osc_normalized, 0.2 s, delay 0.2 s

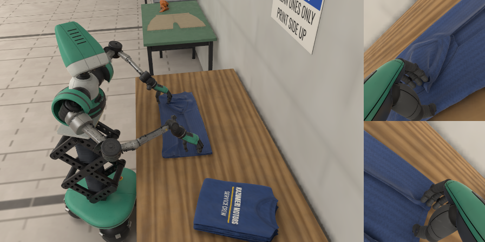R 654 -138 832, 0 0 -100, 97 23 0, 46, tips 15 16 124, 21 77 125, 4 78 126, -13 78 122, -28 80 109. L 429 318 843, 1 0 -100, -98 -22 -1, 47, tips 15 -16 124, 21 -78 125, 4 -78 125, -13 -78 122, -28 -80 110. Base. Camera 767 -1465 2019, -10 80 -60, 99 10 -3

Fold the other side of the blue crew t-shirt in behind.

[-0.087, 0.029, 0.087, -0.006, -0.008, 0.212, 0.04, 0.000, 0.000, 0.000, 0.000, 0.000, 0.000, 0.000, 0.000, 0.000, 0.000, 0.000, 0.000, 0.000, 0.000, 0.000, 0.068, 0.005, 0.106, -0.004, -0.003, 0.116, 0.11, -0.001, -0.026, 0.000, 0.000, 0.016, 0.000, 0.000, 0.018, 0.000, 0.000, 0.017, 0.000, 0.000, 0.011, 0.000, 0.000, 0.000, 0.000]
